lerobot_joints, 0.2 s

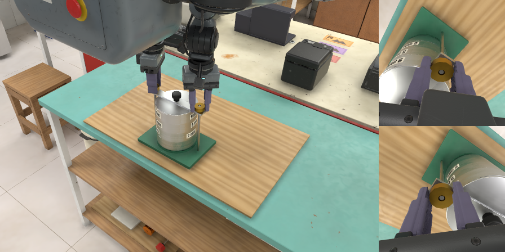R joints 81 17 -117 130 -72 -25 158, 231 -82 201, 0 0 -100, -68 73 0, 31. L joints 93 10 -129 131 -57 -22 -40, 229 88 201, 0 0 -100, 90 44 0, 30. Torso joints 647. Base. Camera -421 -533 791, 61 46 -64, 61 -80 1
{"right_j1.pos": 81.1, "right_j2.pos": 16.9, "right_j3.pos": -117.1, "right_j4.pos": 129.5, "right_j5.pos": -71.7, "right_j6.pos": -25.2, "right_j7.pos": 157.7, "right_grip.pos": 33, "left_j1.pos": 92.7, "left_j2.pos": 10.1, "left_j3.pos": -129.2, "left_j4.pos": 131.4, "left_j5.pos": -57.4, "left_j6.pos": -22.2, "left_j7.pos": -40.1, "left_grip.pos": 32, "t1.pos": 646.6, "forward.pos": 0.0, "left.pos": 0.0, "turn_left.pos": 0.0}

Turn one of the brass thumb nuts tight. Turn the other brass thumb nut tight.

{"right_j1.pos": 80.8, "right_j2.pos": 17.1, "right_j3.pos": -116.9, "right_j4.pos": 129.5, "right_j5.pos": -72.0, "right_j6.pos": -25.4, "right_j7.pos": 163.1, "right_grip.pos": 49, "left_j1.pos": 93.0, "left_j2.pos": 9.8, "left_j3.pos": -129.6, "left_j4.pos": 131.3, "left_j5.pos": -57.0, "left_j6.pos": -22.1, "left_j7.pos": -45.3, "left_grip.pos": 48, "t1.pos": 646.9, "forward.pos": 0.0, "left.pos": 0.0, "turn_left.pos": 0.0}
